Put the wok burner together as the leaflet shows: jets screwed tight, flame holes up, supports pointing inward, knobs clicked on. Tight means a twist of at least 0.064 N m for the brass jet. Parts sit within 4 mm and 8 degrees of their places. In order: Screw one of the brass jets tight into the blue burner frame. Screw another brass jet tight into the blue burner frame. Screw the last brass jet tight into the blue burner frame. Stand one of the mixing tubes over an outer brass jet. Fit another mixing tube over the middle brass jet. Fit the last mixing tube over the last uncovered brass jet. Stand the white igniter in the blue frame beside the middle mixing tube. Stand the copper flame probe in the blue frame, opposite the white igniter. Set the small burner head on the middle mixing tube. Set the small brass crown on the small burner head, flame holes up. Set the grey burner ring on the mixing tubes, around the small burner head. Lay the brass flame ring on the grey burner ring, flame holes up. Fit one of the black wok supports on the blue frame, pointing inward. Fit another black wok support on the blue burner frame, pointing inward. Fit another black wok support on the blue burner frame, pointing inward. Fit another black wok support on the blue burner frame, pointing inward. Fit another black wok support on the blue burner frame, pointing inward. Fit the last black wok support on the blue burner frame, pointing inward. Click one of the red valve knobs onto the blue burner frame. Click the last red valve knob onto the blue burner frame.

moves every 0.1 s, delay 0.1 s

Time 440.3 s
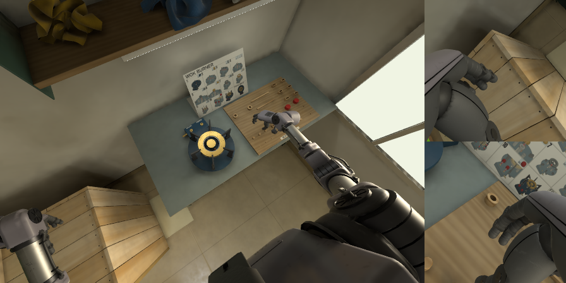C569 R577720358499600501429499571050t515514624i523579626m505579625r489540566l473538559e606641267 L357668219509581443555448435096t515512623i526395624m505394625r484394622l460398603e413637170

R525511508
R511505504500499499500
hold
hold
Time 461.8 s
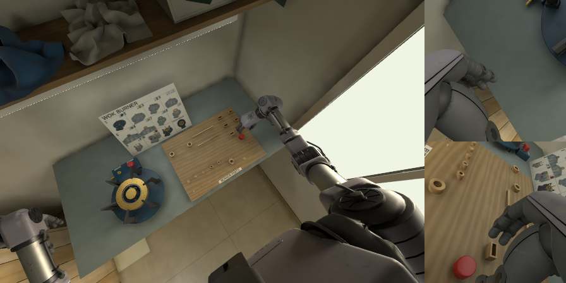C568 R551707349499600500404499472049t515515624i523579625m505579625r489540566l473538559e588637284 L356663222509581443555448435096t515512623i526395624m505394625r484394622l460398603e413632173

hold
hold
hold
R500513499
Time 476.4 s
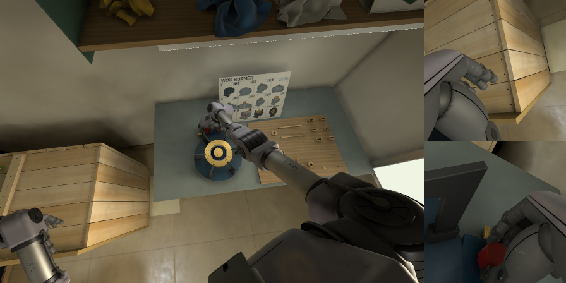C569 R493724356503599490401504514026t513526624i522565625m505568625r488543555l472540551e537629298 L357666222510581443556448435096t515512623i526395624m505394625r484394622l460398603e415634174

R501503500
R501505499
Rt505535486i499483494m500481492
hold
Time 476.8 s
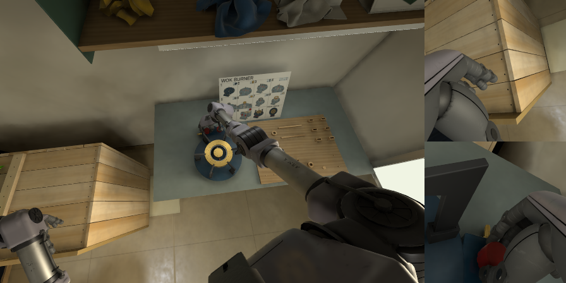C569 R493724356503599490401504514026t515526624i522566625m505567625r488543555l472540551e536626300 L357666222510581443556448435096t515512623i526395624m505394625r484394622l460398603e415634174

Rt505539483i499481493m500479491
Rt505543480i498479492m500477490
Rt506544478i498478491m500476489
hold
R500500500
R500499500e502504497
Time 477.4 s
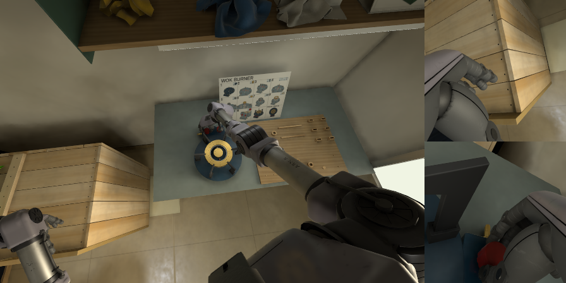C569 R493724356503600490401504514025t515526624i522565625m505567625r488543555l472540551e535626300 L357666222510581443556448435096t515512623i526395624m505394625r484394622l460398603e415635174

R500498500e504509493
hold
Rt505541481i498479493m500477490
Rt504534486i499483494m500481492
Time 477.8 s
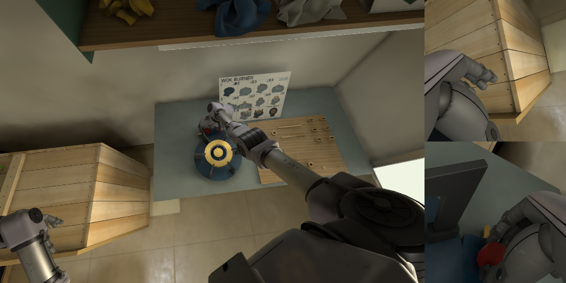C569 R493724356503599490401505514025t515526624i522565625m505567625r488543555l472540551e536628299 L357666222510581443556448435096t515512623i526395624m505394625r484394622l460398603e415634174

Rt503532488i499484495m500482493
hold
hold
hold
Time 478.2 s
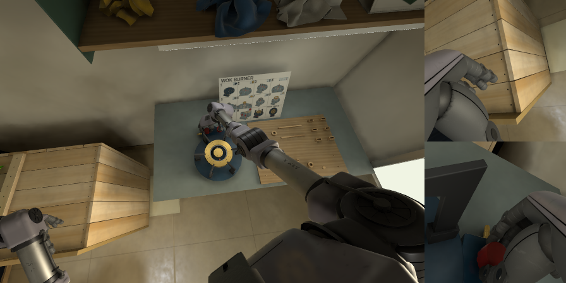C569 R493724356503599490401505514026t515526624i522566625m505568626r488543555l472540551e536628299 L357666222510581443556448435096t515512623i526395624m505394625r484394622l460398603e415634174

hold
hold
R500499499
R500498499
R500498499
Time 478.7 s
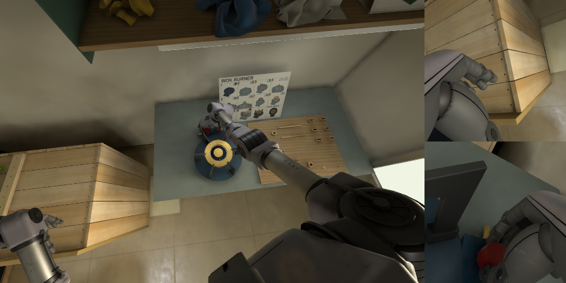C569 R493724356503599490401504514026t514526624i522566625m505568626r488543555l472540551e537629298 L357666222510581443556448435096t515512623i526395624m505394625r484394622l460398603e415634174

R500499500t505535486i499483494m500481492
Rt505533488i499484495
hold
R500500500
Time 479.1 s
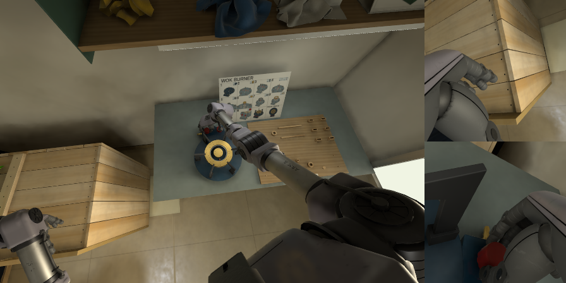C569 R493723356503599490401505514026t514526624i522566625m505568626r488543555l472540551e537630297 L357666222510581443556448435096t515512623i526395624m505394625r484394622l460398603e415634174

Re503507497 L500503500
R500499500e506518491 L500508500e500508500
Re509527487 L500513500e500513500
Re509530487 L500515500e500516500
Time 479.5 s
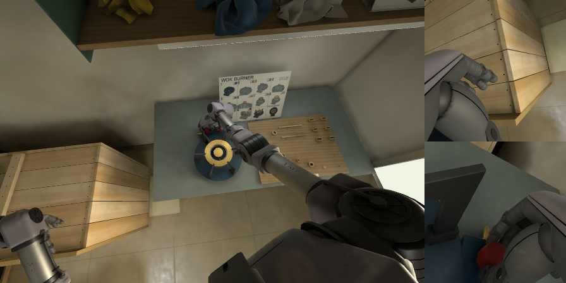C569 R493722356503599490401504514026t515526624i522566625m505567626r488543555l472540551e538632295 L357667222510581443556448435096t515512623i526395624m505394625r484394622l460398603e415635174

R500500500e508528489 L500515500e499517500
R500501500e506524492 L500515500e499516499
Re504518495 L500512500e500513500
L500508500e500508500
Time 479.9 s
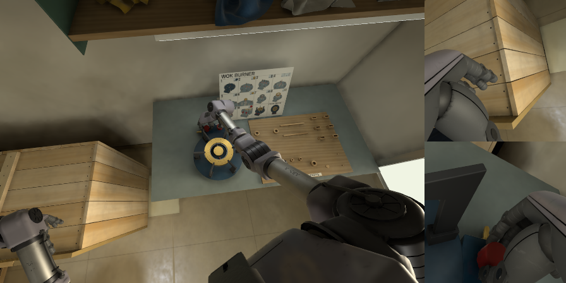C569 R491714356503599490401505514026t515526624i522566625m505568626r488543555l472540551e540636290 L355666223510582443556448435096t515512623i526395624m505394625r484394622l460398603e413633174

hold
hold
hold
hold
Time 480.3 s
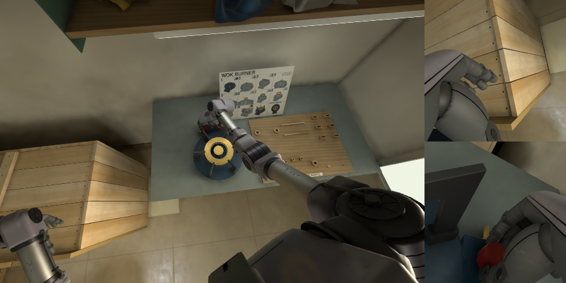C569 R489713353503599490401505514026t515526624i522566625m505568626r488543555l472540551e539637286 L353665219510581443555448435096t515512623i526395624m505394625r484394622l460398603e411634171

R500501500501500501500
R500501499504500501500
R501502498505500501500
R500504498
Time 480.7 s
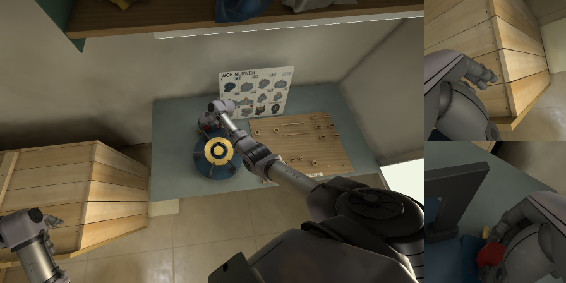C569 R489713353502600494401503514026t515526624i522566625m505567626r488543555l472540551e539638285 L354665219510581443555448435096t515512623i526395624m505394625r484394622l460398603e411634171

R500505500
R500506500501500500500
R500506500t504535486i499483494
R500500500500500500500t504540482i499481493m500480491
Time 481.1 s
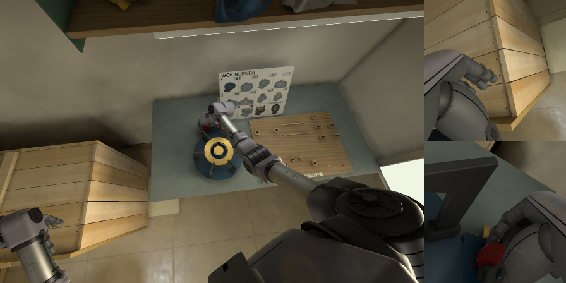C569 R489714353502600496401502514026t515525624i522565625m505567625r488543555l472540551e540639283 L354665219510581443555448435096t515512623i526395624m505394625r484394622l460398603e411634171

Rt505544479i498480492m500479490
hold
R500500500m500478490
hold
hold
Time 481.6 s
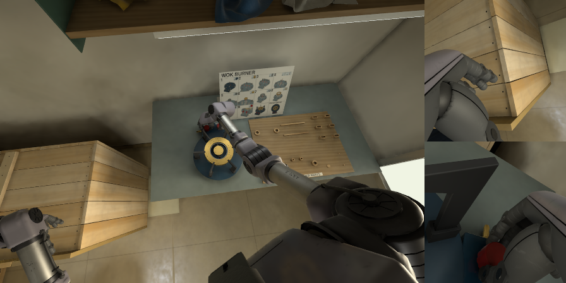C569 R489714353502600496401502514025t515525624i522565625m505567625r488543555l472540551e540639283 L354665219510581443555448435096t515512623i526395624m505394625r484394622l460398603e411634171

Rt505542481i499481493m500479491
R500503499t503535486i499485495m500482493
R500506499t503533487m500483493
R500508499t504537484i499484494m500482492
R501509499t505541481i499482493m500480491
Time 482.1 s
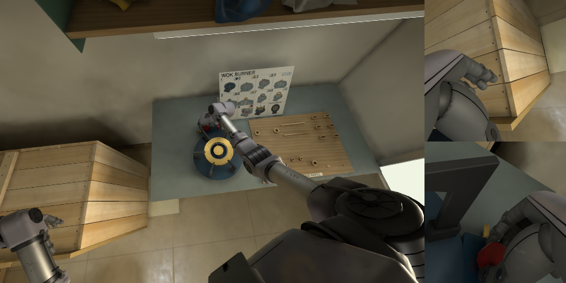C569 R489714353501600496401502514026t515525624i522565625m505566625r488543555l472540551e540639283 L353665219510581443555448435096t515512623i526395624m505394625r484394622l460398603e411634171

R501510499t506545478i498479492m500478490
R501510498t506546478
hold
hold
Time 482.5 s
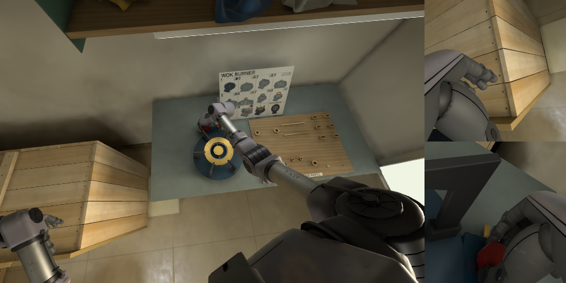C569 R489715353501600496401502514025t516524624i522564624m505565624r488543555l472540551e539639283 L354666220510581443555448435096t515512623i526395624m505394625r484394622l460398603e411634171

R501498499
R501497499
R501498499
hold
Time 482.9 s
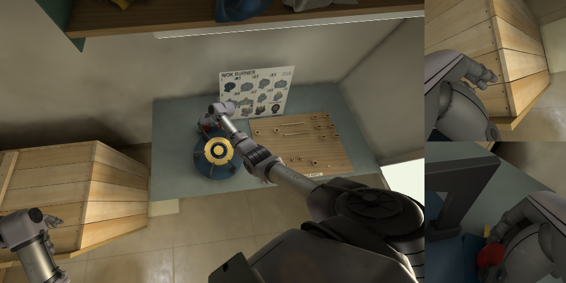C569 R489714352501600496401502514026t515525624i522564625m505566625r488543555l472540551e540639283 L354665219510581443555448435096t515512623i526395624m505394625r484394622l460398603e411634171

hold
hold
R500500500500500500500
hold
hold
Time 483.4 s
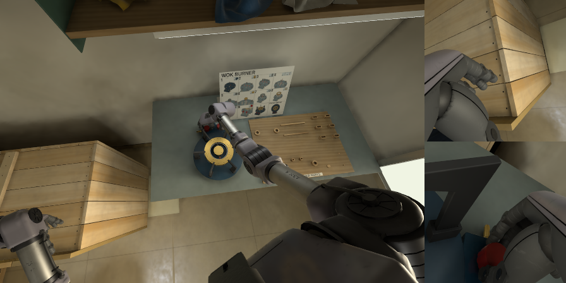C569 R489714352501600496401501514026t515525624i522564625m505566625r488543555l472540551e540640283 L353665219510581443555448435096t515512623i526395624m505394625r484394622l460398603e411634171

hold
R500500500500500500500
Ri498478491m500477489
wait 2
Rt504534487i499484494m500483493
R500499500500500499500t501510498i500495499m500495499
R501498500t500499500i500501500m500500501
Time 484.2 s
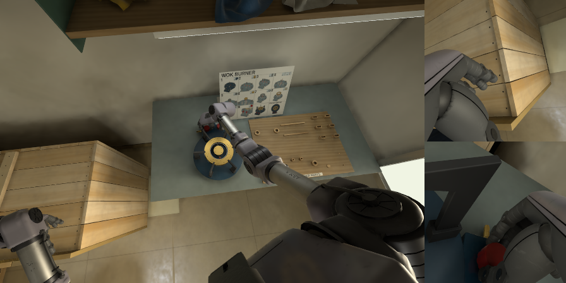C569 R489714352500600496401501515026t515524624i522564625m505566625r488543555l472540551e540640283 L353665219510581443555448435096t515512623i526395624m505394625r484394622l460398603e411634171

R501499499499500499500m500501500
Ri500501500
Rt500500499m500500499
Rt500497499i500502499m500502499
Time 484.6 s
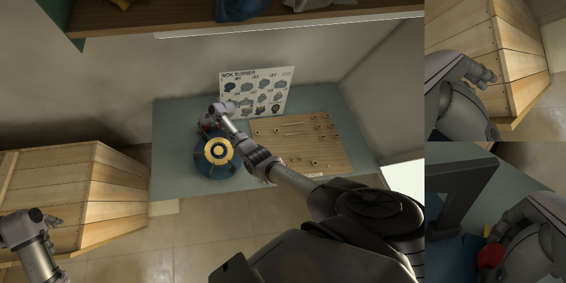C569 R490714352501600496401502515031t515522624i522567625m505569625r488543555l472540551e540640283 L353665219510581443555448435096t515512623i526395624m505394625r484394622l460398603e411634171

R500499500t500493500i501507500m500506500r500498503l500499503
Rt500492500i501512500m500511499r500497506l501498505
Rt500495500i501509500m500509500r500498507l501498506
Ri500504500m500503500r500499506l500499505
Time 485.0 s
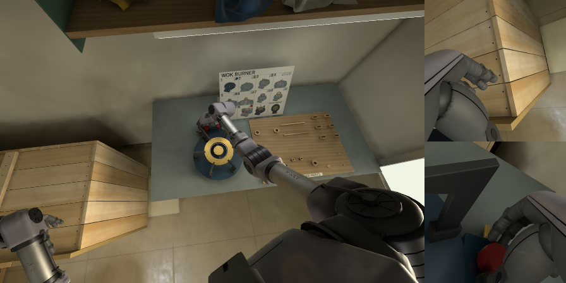C569 R490714352501600495401502515046t515516624i523576625m505577625r488541560l473538554e540640283 L353665219510581443555448435096t515512623i526395624m505394625r484394622l460398603e411634171

Rt500501500r500499505l500500504
Rl500500502
hold
Rl500500501
hold
R500498500
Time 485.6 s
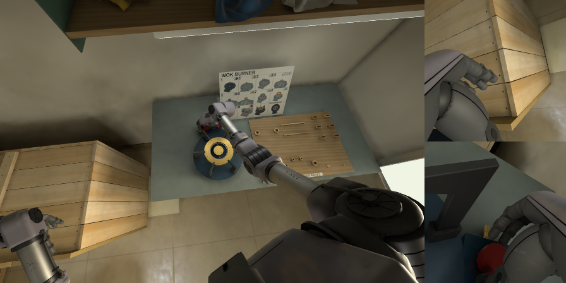C569 R490714352501600495401502515047t515516624i523578625m505578625r489540566l473538559e540640283 L353665219510581443555448435096t515512623i526395624m505394625r484394622l460398603e411634171

R500490500
R500481500
R501469500
R500459500
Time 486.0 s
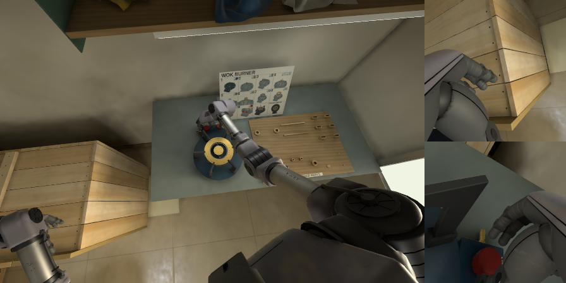C569 R490708352501600496401502515047t515516624i523578625m505578625r489540566l473538560e541641281 L354665219510581443555448435096t515512623i526395624m505394625r484394622l460398603e411634171

R500450500
R501446500t500497500i500503500m500502500
R506445498500502500500t500494500i501506500m500506500
R515449494500505500500t500491500i501509500m500509500
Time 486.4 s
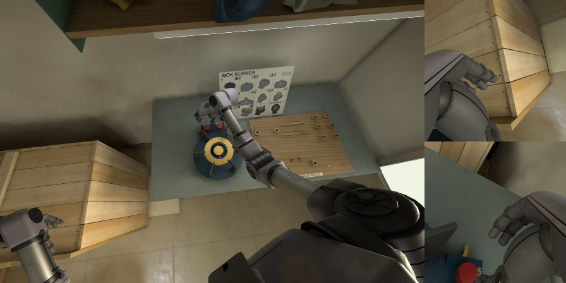C569 R490687352501600496401502515050t515515624i523579625m505579625r489540566l473538560e543643279 L353665219510581443555448435096t515512623i526395624m505394625r484394622l460398603e411634171

R531465487500510500500t500489500i501510500m500511500
R545479481500515500500t500488500i501511500m500511500
R552490477500518500500t500488500i501511500m500511500
R554492476500519500500t500489500i501510500m500511500
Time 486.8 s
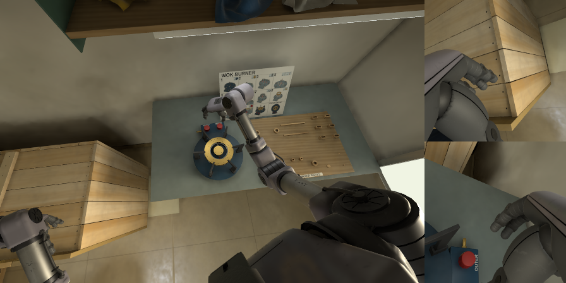C569 R507673345501600498406501535080t515499624i525595625m505594625r489540566l473538560e561649270 L353665219510581443555448435096t515512623i526395624m505394625r484394622l460398603e411634171

R554493476500519500500t501490499i501507500m500511500
R553493477501519500500t501492499i501505500m500508500
R550493479501517500500i500505499m500505500
R543494481501515500500
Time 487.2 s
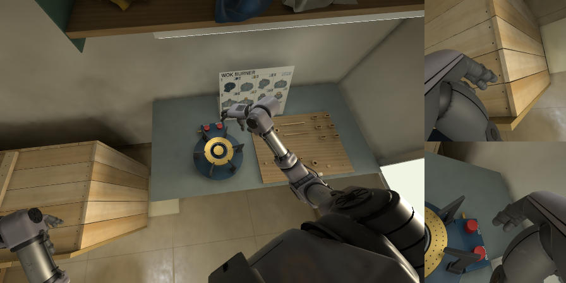C569 R528670335500600499419501558096t515488623i526604625m505606625r489540566l473538560e592646259 L354665219510581443555448435096t515512623i526395624m505394625r484394622l460398603e411634171

R533495485500512500500
R524497489500509501500
R513499495
R505500498
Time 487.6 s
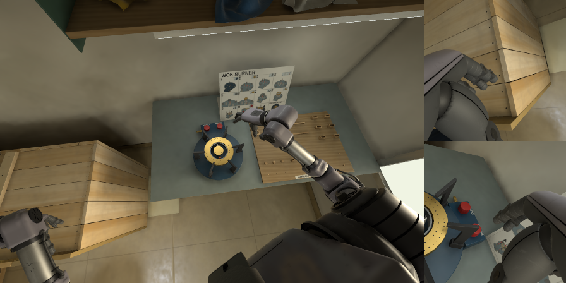C569 R539668331499600500427500568096t515488623i526606624m505606625r489540566l473538560e609638256 L354665219510581443555448435096t515512623i526395624m505394625r484394622l460398603e411634171

hold
hold
hold
hold
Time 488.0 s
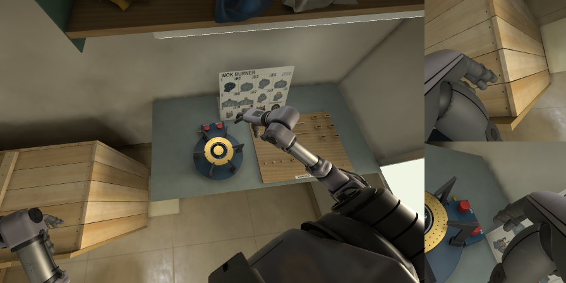C569 R539668330499600500427500568096t515488623i526606624m505606625r489540566l473538560e612636256 L354665219510581443555448435096t515512623i526395624m505394625r484394622l460398603e411634171

hold
hold
hold
hold
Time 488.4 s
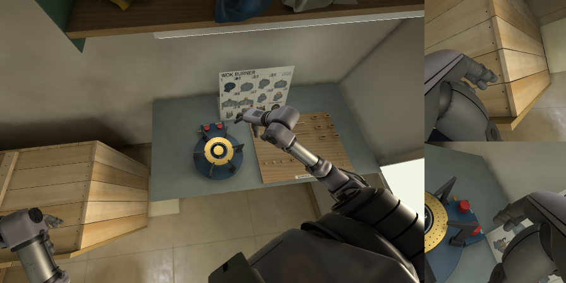C569 R539668331499600500427500568096t515488623i526606624m505606625r489540566l473538560e612636256 L354665219510581443555448435096t515512623i526395624m505394625r484394622l460398603e411634171

hold
hold
hold
hold
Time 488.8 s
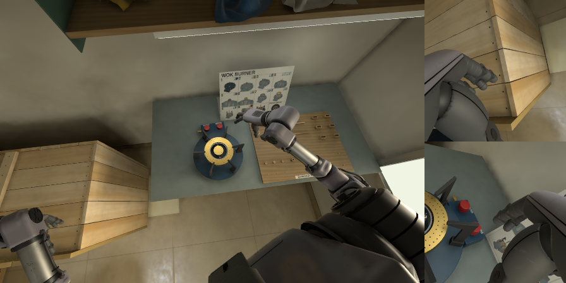C569 R539668331499600500427500568096t515488623i526606624m505606625r489540566l473538560e612636256 L354665219510581443555448435096t515512623i526395624m505394625r484394622l460398603e411634171

done
